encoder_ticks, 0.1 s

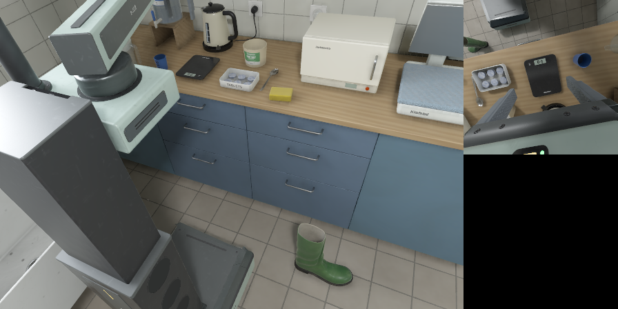R joints -20 249 0 -90 20, 771 268 1211, 0 0 -100, 0 100 0, 110. Torso joints 967. Camera -414 -598 1758, 60 36 -71, 42 -90 -10
1816,249,2048,1024,2280,110,967

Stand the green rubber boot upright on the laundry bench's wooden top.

1816,249,2048,1024,2280,110,967
